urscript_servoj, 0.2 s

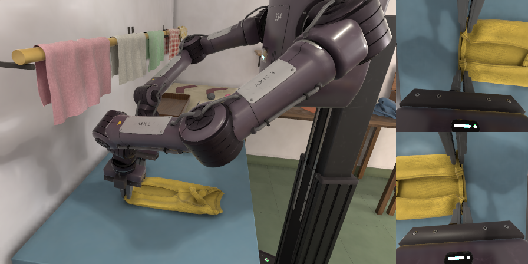R joints 69 28 -106 78 -47 -11 56, 512 -82 30, 14 21 -97, 98 -18 10, 3. L joints 52 16 -70 59 -64 -25 16, 531 26 31, 6 -24 -97, -98 18 -10, 5. Torso joints 825. Base. Camera 362 688 547, -6 -91 -40, -100 4 6
servoj([1.2079, 0.4858, -1.8419, 1.3653, -0.8164, -0.1935, 0.9786]) # right
rq_move(247) # right
servoj([0.9023, 0.2710, -1.2232, 1.0337, -1.1147, -0.4295, 0.2778]) # left
rq_move(243) # left
set_torso([0.825])
set_base([0.000, 0.000, 0.0000])

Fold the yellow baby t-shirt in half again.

servoj([1.2294, 0.5377, -1.8682, 1.5062, -0.7713, -0.3198, 1.0144]) # right
rq_move(254) # right
servoj([0.8579, 0.3707, -1.2230, 1.2368, -1.0525, -0.4977, 0.3130]) # left
rq_move(239) # left
set_base([0.000, 0.000, 0.0005])
